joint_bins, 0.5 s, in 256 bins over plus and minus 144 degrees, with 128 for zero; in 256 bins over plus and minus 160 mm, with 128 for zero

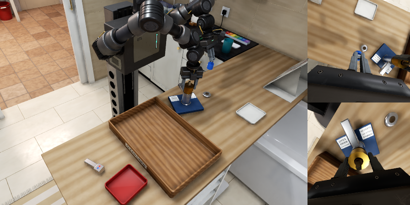R joints 134 -6 -128 100 -40 36 -124, 475 0 985, 0 0 -100, 62 78 0, 55. L joints 142 32 -113 136 -69 9 13, 458 218 1073, 43 2 -90, 4 -100 0, 9. Torso joints 654. Base. Camera 999 -842 1728, -51 54 -67, 70 71 5

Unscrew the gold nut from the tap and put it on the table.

130 127 125 128 132 129 105 105 128 128 128 128 128 128 128 0 128 128 128 128
